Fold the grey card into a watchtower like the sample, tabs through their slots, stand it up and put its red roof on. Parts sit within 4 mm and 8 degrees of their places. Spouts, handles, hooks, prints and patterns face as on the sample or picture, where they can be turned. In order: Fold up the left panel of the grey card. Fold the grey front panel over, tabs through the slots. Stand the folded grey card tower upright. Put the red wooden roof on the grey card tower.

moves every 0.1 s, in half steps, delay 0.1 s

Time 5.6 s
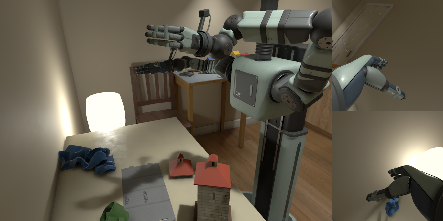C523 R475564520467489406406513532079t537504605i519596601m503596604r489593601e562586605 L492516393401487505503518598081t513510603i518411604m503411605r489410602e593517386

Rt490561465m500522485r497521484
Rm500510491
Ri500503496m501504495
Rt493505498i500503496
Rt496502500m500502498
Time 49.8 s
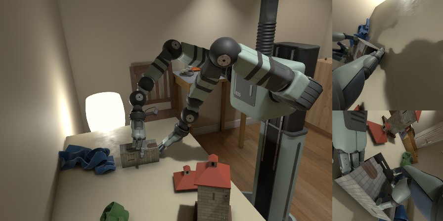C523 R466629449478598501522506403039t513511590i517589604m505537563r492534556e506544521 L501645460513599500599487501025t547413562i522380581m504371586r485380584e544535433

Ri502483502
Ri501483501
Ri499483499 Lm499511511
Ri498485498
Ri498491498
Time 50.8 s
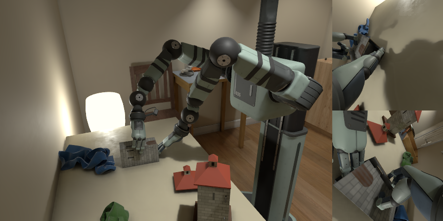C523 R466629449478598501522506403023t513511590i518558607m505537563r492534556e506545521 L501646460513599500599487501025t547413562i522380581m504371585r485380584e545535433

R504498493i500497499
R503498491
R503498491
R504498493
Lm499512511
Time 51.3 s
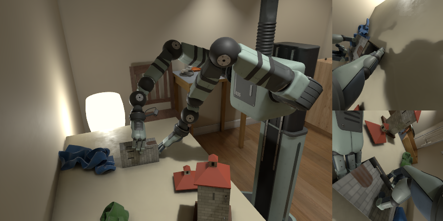C523 R466629447478598501522506403022t513511590i518555606m505537563r492534556e506545519 L501646460513599500599487501025t547413562i522380581m504371585r485380584e544535433

R501500499
R501500499
hold
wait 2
R503500497
R503498494
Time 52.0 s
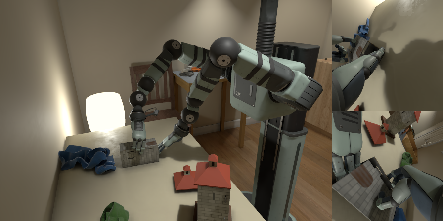C523 R467629446478598501522506403022t513511590i518555606m505537563r492534556e506545519 L501645460513599500599487501025t547413562i522380581m504371586r485380584e544535433

R501498493
R501498493 Lm499511511
hold
R503500497
hold
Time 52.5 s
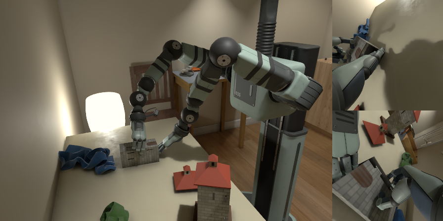C523 R467628445478598501522506403022t513511590i518555606m505537563r492534556e507545518 L501646460513599500599487501025t547413562i522380581m504371586r485380584e544535433

Lm499511511
Lm499511510
hold
hold
Ri500493500
hold
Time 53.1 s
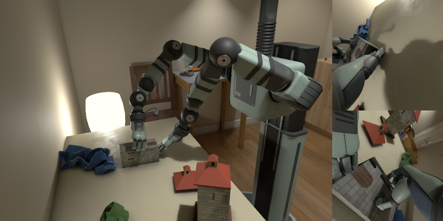C523 R467628445478598501522506403022t513511590i518555606m505537563r492534556e507545518 L501646460513599500599487501025t547413562i522380581m504371585r485379584e544535433

Ri500492499 Lm499511511
Ri500490498
Ri499489497
hold
Ri499494497
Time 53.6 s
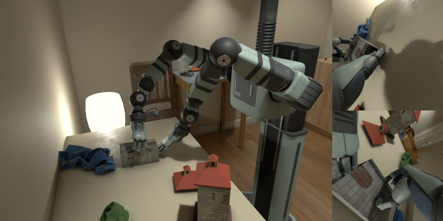C523 R467628445478598501522506403017t513511590i517545605m505537563r492534556e507545518 L501646460513599500599487501025t547413562i522380581m504371585r485379584e545535433

R500500503i500501499
Ri501507501
Ri501507500 Lm499512511
Ri501507500
Ri500501500 Lm499512511
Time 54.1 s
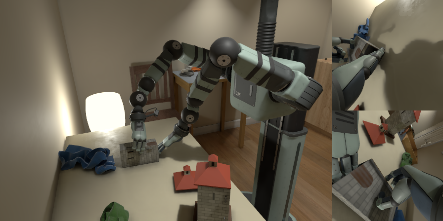C523 R467628445478598501522506403020t513511590i518550605m505537563r492534556e507545518 L501646460513599500599487501025t547413562i522380581m504371585r485379584e544535433

R501498499i500497500 L507508498
R503494494 L504502498
R504486487i500497500 L500496497
R504470490 L499490499
R501458499500500494500 L501488499
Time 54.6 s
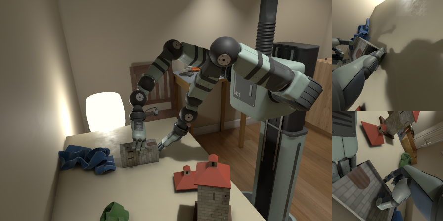C523 R467626443479598501522506403019t513511590i518548605m505537563r492534556e507544517 L500644460514599500599486501023t547413562i522380581m504375589r485379584e545535432

R495464511498500482500 L506490500m499508507
R488480522496500472500 L506492500m499505504
R485492527498500468500 L504494501m500502502
R485496527498502468500 L507494501500500497500m500498498
R487496526496500466500 L524486503501500493500m500496497
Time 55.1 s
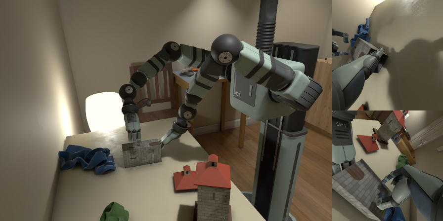C523 R465620448500600499522499402019t513511590i518548605m505537563r492534556e506546520 L501642460517599500599483501020t547413562i522380581m503381595r485379583e546533432

R487496526498500468500 L543480507500500489500m501495496r500499498
R490496526496500472500 L551476510500502486500m501493493r500498497
R494496519496500477500 L553474511500502486500m501494494
R498498511498500487500 L553466508
L551460504500502503500m500498498
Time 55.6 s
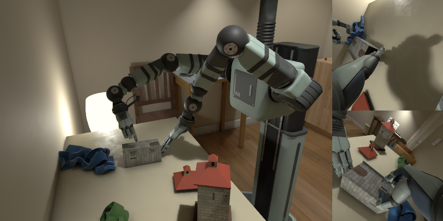C523 R462619454526597496520490403019t513511590i518548605m505537563r492534556e502559520 L512636462527596500596473500024t547413562i522380581m504372587r485380584e550527432

L544454476502506513500
R504498498 L536456441502510521500
L525464414502514521500
L519470400502516518500
L517474400503516517500e559502372
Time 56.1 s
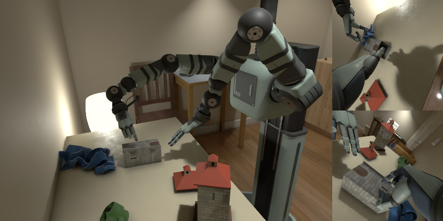C523 R462619454526596496521490403019t513511590i518548605m505537563r492534556e502560520 L521625449513599499599487492025t547413562i522380581m504371586r485380584e562516420

L517476406502514518500e571514369
L517482426500512514500
L512486449499508510500
L505492477499504504500
L500498494
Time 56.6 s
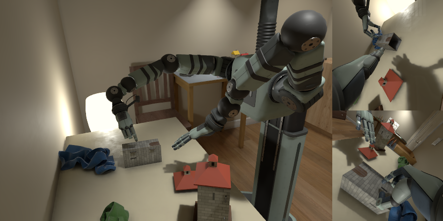C523 R462619454526597496521491403019t513511590i518548605m505537563r492534556e502560520 L524621429500600500598500481025t547413562i522380581m504371586r485380584e579518392

hold
L501500501500500500500
hold
hold
L501498501
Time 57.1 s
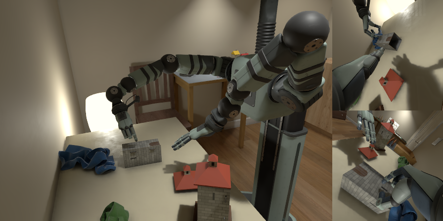C523 R462619454526596496521491403019t513511590i518548605m505537563r492534556e502560520 L524621429500600500598500481025t547413562i522380581m504371586r485380584e580519390

hold
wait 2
R504498504
L500498503
hold
hold
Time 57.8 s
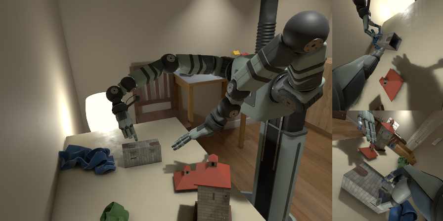C523 R462619454526596496521491403019t513511590i518548605m505537563r492534556e502560520 L524621429500600500598500481025t547413562i522380581m504371586r485380584e580518391

hold
R504498501
Rt501499503i500506502
Rt503493510i499519503
Rt501486513i498532501
Rt499481509i495533497
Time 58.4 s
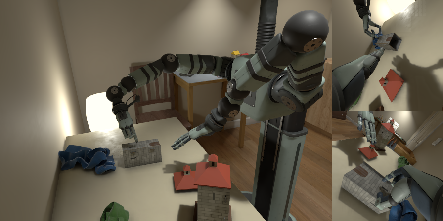C523 R462619454526597496521491403029t515507598i518561608m505537563r492534556e502560520 L524621429500600500598500481025t547413562i522380581m504371586r485380584e580518391

Rt499486503
Rt498493500i497510497
Rt499497499
hold
R506500500
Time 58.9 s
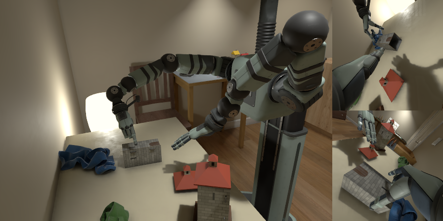C523 R462619454526597496521491403061t513489603i513588604m505537563r492534556e502560520 L524621429500600500598500481025t547413562i522380581m504371586r485380584e580518391

R517508499
R527518498500502500500
R524524498
R517528499
R513530501
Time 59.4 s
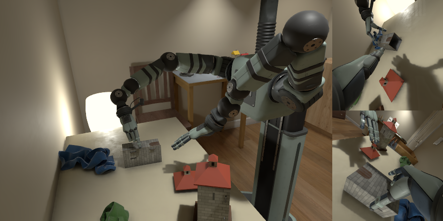C523 R466624453526597496520491402061t513489603i513589604m505537563r492534556e502558523 L524621429500600500598500481025t547413562i522380581m504371586r485380584e580518391

R510524501
R506514500
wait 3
R503498503
hold
hold
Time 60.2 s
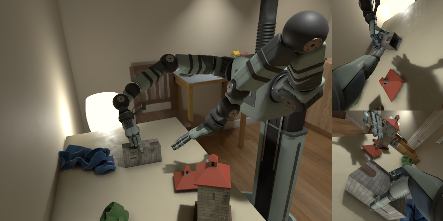C523 R468628453526596496520491402061t513489603i513589604m505537563r492534556e502561523 L524621429500600500598500481025t547413562i522380581m504371586r485380584e580518391

hold
Rt500505502i500497501
Rt500507501i500495501
Rt500506501
Ri500496500
Rt500501501i500495501
Rt500507502i500489502m500500498r500500498
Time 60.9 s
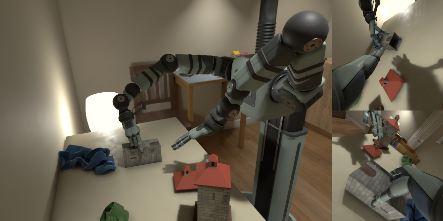C523 R468628453526597496520491402054t513494604i513584605m505537563r492534556e502560523 L524621429500600500598500481025t547413562i522380581m504371586r485380584e580518391

Rt500514503i500483503m500500497
Rt500516502i500484502r500500497
R504496501t500517502i500484500m500500497
R504494501499502504500r500500498
R506488503498502511500m500500497r500500498
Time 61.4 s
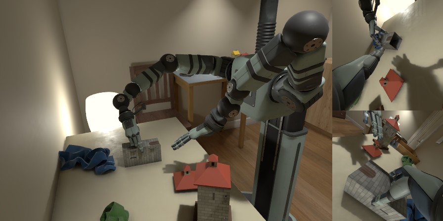C523 R468628453526596496520491402048t513497605i513578606m505537559r492534553e502560523 L524621429500600500598500481025t547413562i522380581m504371586r485380584e580518391

R506482505498504517500t500518502i501487501r500500498
R509476505496506521500
R510472504494508527500i501486501m500500498r500500498e508456535
R510472504494508530500e511458538
R511472505494508533500
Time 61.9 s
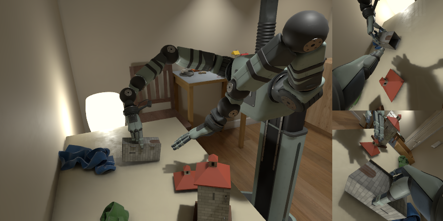C523 R469624454509599492517491402047t512498605i513578606m505537556r492534550e503550530 L524621429500600500598500481025t547413562i522380581m504371586r485380584e580518391

R513476504495510534500t501516502m500500498r500501498
R513482504497510535500
R511486502497508535500 L503500500
R511490502497508535500
R509492503498510534500m500501499r500501499
